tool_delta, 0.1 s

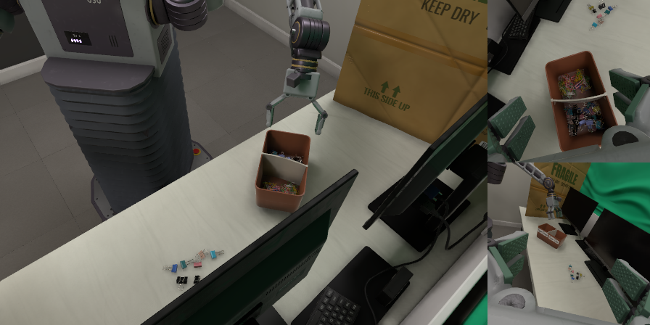R -489 442 453, 96 25 11, 14 -11 -98, 112. L 141 626 625, -11 83 -55, -98 0 20, 112. Camera 833, 2 77 63, 100 -2 0

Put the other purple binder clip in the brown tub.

done
